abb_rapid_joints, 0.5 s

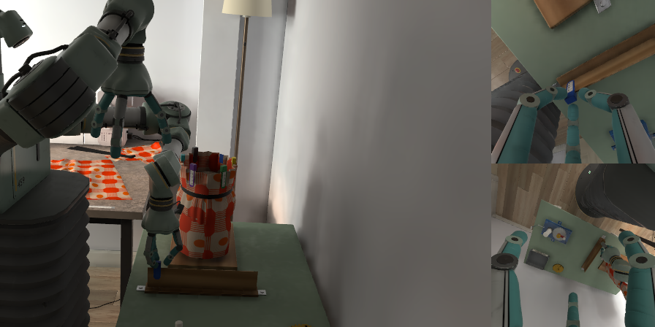R joints 123 33 -75 107 -107 142 119, 357 -140 477, 0 0 -100, 0 100 0, 142, tips 0 -82 147, 71 41 147, -71 41 147. L joints 89 31 -108 122 -128 89 72, 388 113 88, 0 0 -100, 100 9 0, 21, tips 0 18 146, 17 -9 146, -17 -9 146. Torso joints 336. Base. Camera 581 -1113 751, 1 95 -30, 100 2 8
T_ROB_R: MoveAbsJ [123.0,33.1,-75.1,107.3,-107.3,142.4,119.3], vmax, fine, tool0;
T_ROB_R: g_MoveTo 142.1;
T_ROB_R: Set_thumb [0.0,-81.8,146.7];
T_ROB_R: Set_index [70.7,40.8,146.7];
T_ROB_R: Set_middle [-70.7,40.8,146.7];
T_ROB_L: MoveAbsJ [88.5,31.3,-107.8,122.5,-128.0,89.4,71.5], vmax, fine, tool0;
T_ROB_L: g_MoveTo 21.5;
T_ROB_L: Set_thumb [0.0,18.2,146.2];
T_ROB_L: Set_index [16.6,-9.3,146.0];
T_ROB_L: Set_middle [-16.5,-9.4,146.1];
Set_torso [336.3];
Set_base [0.0,0.0,0.0];

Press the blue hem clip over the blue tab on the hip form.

T_ROB_L: MoveAbsJ [88.0,31.3,-108.0,122.4,-128.6,89.1,71.8], vmax, fine, tool0;
T_ROB_L: g_MoveTo 0.0;
T_ROB_L: Set_thumb [0.0,9.7,146.8];
T_ROB_L: Set_index [10.7,-5.7,146.7];
T_ROB_L: Set_middle [-9.6,-5.2,146.8];
Set_base [0.0,0.1,0.0];
